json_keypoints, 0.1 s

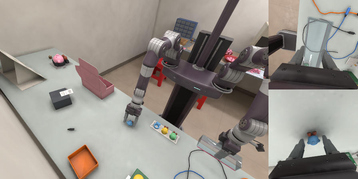R 531 -178 27, 42 9 -90, -19 98 1, 61. L 429 305 152, 0 0 -100, 100 2 0, 58. Base. Camera 941 71 739, -64 -40 -66, -60 79 12
{"right": {"points": [480.2, -189.0, 134.9, 538.8, -218.0, 26.4, 523.3, -138.1, 27.2]}, "left": {"points": [429.4, 304.9, 272.3, 468.2, 305.4, 152.2, 390.2, 304.0, 152.3]}, "base": [0.0, 0.0, 0.000]}

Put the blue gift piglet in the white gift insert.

{"right": {"points": [479.6, -188.8, 134.1, 538.2, -218.0, 25.6, 523.0, -138.1, 26.4]}, "left": {"points": [429.1, 305.2, 272.4, 463.1, 305.5, 152.4, 394.7, 304.3, 152.5]}, "base": [0.0, 0.1, 0.000]}
